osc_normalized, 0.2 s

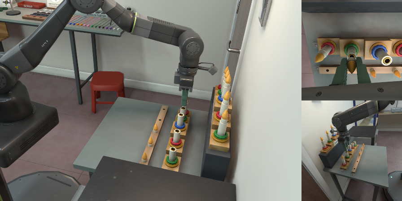R 295 -633 133, 0 0 -100, -98 -22 0, 17. Base. Camera -545 -816 680, 78 30 -54, 38 -93 4

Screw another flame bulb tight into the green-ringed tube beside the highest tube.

[0.004, 0.000, -0.021, 0.000, 0.000, 0.000, 0.75, 0.000, 0.000, 0.000]
